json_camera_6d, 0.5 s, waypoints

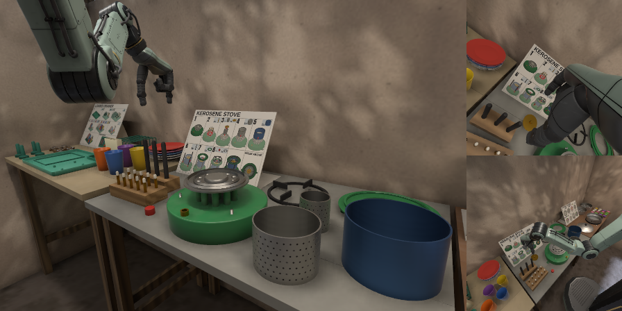R -260 -192 901, 4 97 25, 61 -22 76, 60, tips 20 1 149, 20 107 150, 8 53 90, -14 48 80. Base. Camera 357, -3 -97 -25
{"arm": {"position": [-0.260, -0.192, 0.901], "rotation": [-0.793, -0.120, 0.598, 0.609, -0.219, 0.763], "gripper": 0.060, "thumb": [0.020, 0.001, 0.149], "index": [0.020, 0.107, 0.150], "middle": [0.008, 0.053, 0.090], "ring": [-0.014, 0.048, 0.080]}, "base": [0.000, 0.000, 0.000]}

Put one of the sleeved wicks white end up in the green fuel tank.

{"arm": {"position": [-0.274, -0.071, 0.867], "rotation": [-0.921, -0.062, 0.384, 0.387, -0.237, 0.891], "gripper": 0.032, "thumb": [0.020, 0.020, 0.149], "index": [0.020, 0.086, 0.150], "middle": [0.007, 0.052, 0.090], "ring": [-0.014, 0.048, 0.080]}, "base": [0.000, 0.000, 0.000]}
